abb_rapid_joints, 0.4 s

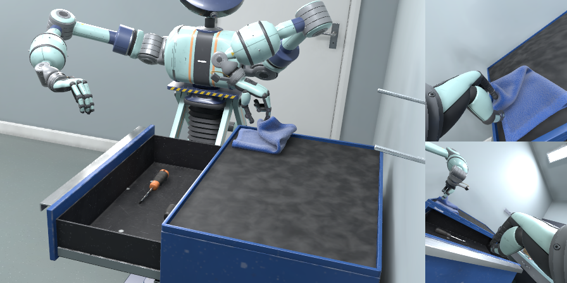R joints 127 61 -142 98 -151 -39 -114, 575 -217 227, 30 64 -71, 31 64 70, 0, tips 15 41 124, 21 51 126, 4 50 125, -12 51 122. L joints 139 34 -131 125 104 -109 161, 410 285 218, -1 20 -98, 2 -98 -20, 17, tips 15 -24 124, 15 -69 125, 6 -43 74, -10 -40 66. Torso joints 321. Camera 1979 574 779, -89 -25 -38, -29 96 6
T_ROB_R: MoveAbsJ [126.6,60.9,-142.2,98.1,-151.2,-38.6,-114.0], vmax, fine, tool0;
T_ROB_R: g_MoveTo 0.0;
T_ROB_R: Set_thumb [14.7,41.2,124.3];
T_ROB_R: Set_index [21.1,51.2,125.6];
T_ROB_R: Set_middle [4.4,49.7,125.1];
T_ROB_R: Set_ring [-12.3,51.0,121.9];
T_ROB_L: MoveAbsJ [138.9,33.7,-131.5,124.7,103.8,-108.7,161.1], vmax, fine, tool0;
T_ROB_L: g_MoveTo 16.9;
T_ROB_L: Set_thumb [15.1,-24.3,123.8];
T_ROB_L: Set_index [15.5,-69.3,125.3];
T_ROB_L: Set_middle [5.9,-43.2,73.9];
T_ROB_L: Set_ring [-9.9,-39.8,66.4];
Set_torso [321.1];

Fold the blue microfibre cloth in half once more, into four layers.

T_ROB_R: MoveAbsJ [126.7,60.9,-142.2,98.1,-151.2,-38.5,-113.9], vmax, fine, tool0;
T_ROB_R: Set_thumb [15.0,45.1,123.1];
T_ROB_R: Set_index [20.3,48.2,123.9];
T_ROB_R: Set_middle [4.5,49.6,124.5];
T_ROB_R: Set_ring [-12.3,51.7,121.9];
T_ROB_L: MoveAbsJ [146.2,41.5,-131.6,125.7,99.9,-110.0,147.1], vmax, fine, tool0;
T_ROB_L: g_MoveTo 14.4;
T_ROB_L: Set_thumb [15.2,-27.5,124.3];
T_ROB_L: Set_index [15.1,-64.9,124.9];
T_ROB_L: Set_middle [5.8,-43.2,74.0];
T_ROB_L: Set_ring [-9.9,-39.8,66.6];
